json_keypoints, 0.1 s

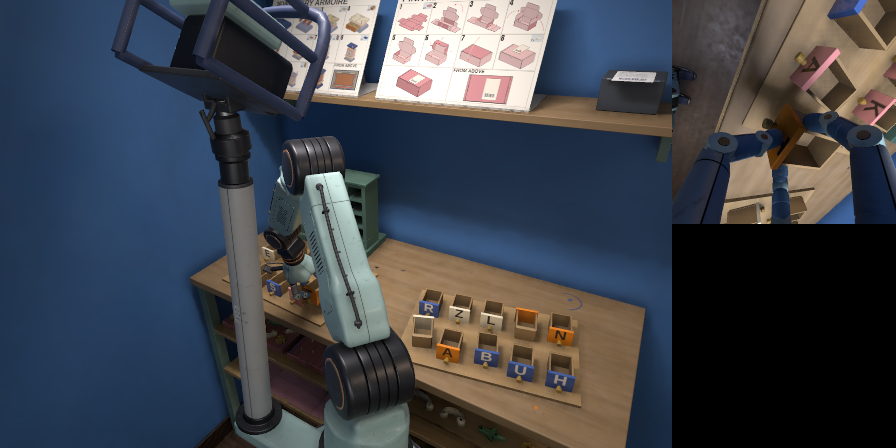R 344 418 93, 31 0 -95, 95 -4 31, 35, tips 0 -10 142, 31 12 145, -31 12 145. Base. Camera -457 -284 871, 71 52 -47, 57 -82 -6
{"arm": {"points": [306.9, 417.6, 206.8, 318.2, 418.8, 84.2, 370.7, 416.3, 101.4], "thumb": [0.0, -9.9, 141.9], "index": [31.1, 12.4, 145.4], "middle": [-31.1, 12.4, 145.4]}, "base": [0.0, 0.0, 0.000]}

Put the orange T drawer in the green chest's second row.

{"arm": {"points": [293.0, 433.9, 239.8, 311.2, 434.4, 119.5, 349.6, 432.6, 132.1], "thumb": [0.0, -5.1, 139.6], "index": [10.4, 5.7, 138.4], "middle": [-9.1, 6.3, 138.4]}, "base": [-0.2, 0.0, 0.000]}
